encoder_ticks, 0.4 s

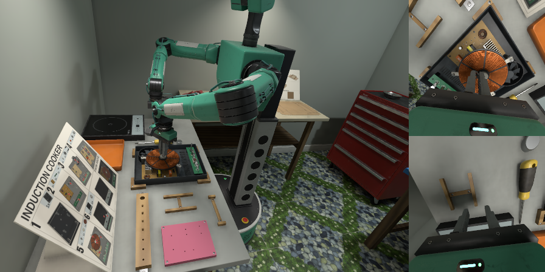R joints 90 32 -114 112 80 -68 -99, 494 -115 77, 0 0 -100, 0 100 0, 38. L joints 98 53 -121 119 82 -67 105, 482 258 106, 0 0 -100, 62 -78 -1, 8. Torso joints 680. Base. Camera 561 1035 661, -27 -82 -50, -96 24 12
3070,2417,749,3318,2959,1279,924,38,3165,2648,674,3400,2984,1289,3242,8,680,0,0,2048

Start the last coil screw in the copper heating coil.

3069,2416,748,3317,2957,1280,924,38,3123,2508,714,3419,2961,1285,3672,0,681,0,0,2048
